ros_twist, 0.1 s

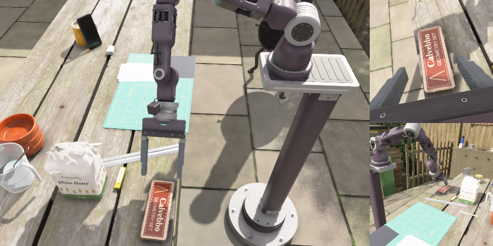R 458 286 95, 2 69 -72, 100 -4 0, 84. Camera 370 716 768, 4 -67 -74, -100 -6 0

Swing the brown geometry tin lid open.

twist: {linear: {x: 0.001, y: -0.001, z: 0.000}, angular: {x: 0.00, y: 0.00, z: 0.00}}
gripper: {position: 0.084}
